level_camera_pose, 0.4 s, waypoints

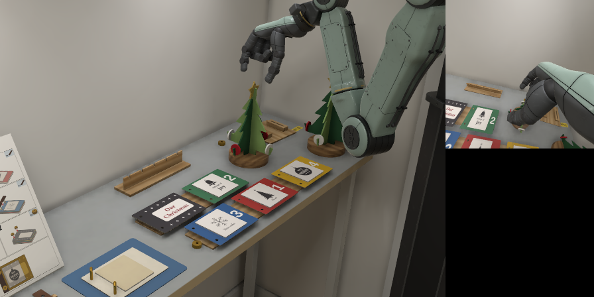R 119 563 1603, -29 93 -23, -67 -2 75, 47, tips 19 11 149, 19 102 150, 8 52 90, -13 48 80. Camera 862, 2 44 90, 100 -5 0
R530641651471593477433498575047t500500500i500500500m500500500r500500500

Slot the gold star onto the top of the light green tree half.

R521641639471593477433498575047r499500500
